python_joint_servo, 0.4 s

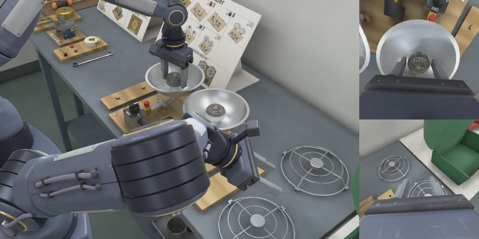R joints 53 37 53 123 51 -61 114, 510 -369 137, 65 -45 -61, -56 -83 1, 54. L joints -13 53 -2 69 -21 63 36, 585 109 105, 0 1 -100, -23 97 1, 66. Torso joints 569. Base. Camera 39 -691 765, 44 62 -65, 81 -58 -1
right.servo_j([0.929, 0.643, 0.920, 2.148, 0.892, -1.069, 1.988])
right.gripper.move(0.054)
left.servo_j([-0.228, 0.930, -0.030, 1.208, -0.368, 1.104, 0.621])
left.gripper.move(0.066)
torso.move(0.569)
base.move(0.000, 0.000, 0.000)

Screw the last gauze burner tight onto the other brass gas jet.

left.servo_j([-0.324, 0.941, -0.204, 1.209, -0.219, 1.079, 1.414])
